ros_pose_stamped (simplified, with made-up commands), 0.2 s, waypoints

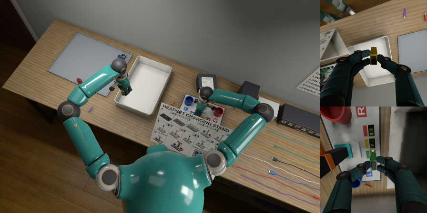R 415 -296 106, -3 -1 -100, -86 51 2, 11, tips 0 -14 145, 12 14 146, -12 14 146. L 521 137 285, 1 0 -100, 76 65 0, 11, tips 0 15 145, 12 -14 146, -12 -13 147. Base. Camera -137 97 1492, 40 -11 -91, -14 -99 6
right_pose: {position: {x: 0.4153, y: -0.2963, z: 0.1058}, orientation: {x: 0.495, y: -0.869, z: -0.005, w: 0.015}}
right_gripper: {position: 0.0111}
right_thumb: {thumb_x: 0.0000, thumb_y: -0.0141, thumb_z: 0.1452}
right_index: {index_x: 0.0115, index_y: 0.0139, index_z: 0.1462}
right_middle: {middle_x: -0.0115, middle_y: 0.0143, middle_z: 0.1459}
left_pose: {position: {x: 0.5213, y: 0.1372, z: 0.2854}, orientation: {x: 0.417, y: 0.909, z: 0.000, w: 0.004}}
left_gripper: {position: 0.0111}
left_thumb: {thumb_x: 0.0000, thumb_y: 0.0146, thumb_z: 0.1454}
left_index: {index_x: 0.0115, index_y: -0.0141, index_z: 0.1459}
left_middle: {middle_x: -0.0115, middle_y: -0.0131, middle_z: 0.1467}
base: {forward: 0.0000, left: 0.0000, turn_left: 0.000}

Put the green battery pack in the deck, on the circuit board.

right_pose: {position: {x: 0.4149, y: -0.2962, z: 0.0968}, orientation: {x: 0.495, y: -0.869, z: -0.005, w: 0.013}}
right_gripper: {position: 0.0000}
right_thumb: {thumb_x: 0.0000, thumb_y: -0.0028, thumb_z: 0.1408}
right_index: {index_x: 0.0115, index_y: 0.0047, index_z: 0.1428}
right_middle: {middle_x: -0.0115, middle_y: 0.0051, middle_z: 0.1426}
left_pose: {position: {x: 0.5212, y: 0.1373, z: 0.2842}, orientation: {x: 0.416, y: 0.909, z: -0.001, w: 0.003}}
left_gripper: {position: 0.0000}
left_thumb: {thumb_x: 0.0000, thumb_y: 0.0032, thumb_z: 0.1410}
left_index: {index_x: 0.0115, index_y: -0.0045, index_z: 0.1422}
left_middle: {middle_x: -0.0115, middle_y: -0.0031, middle_z: 0.1428}
base: {forward: 0.0001, left: 0.0002, turn_left: 0.000}
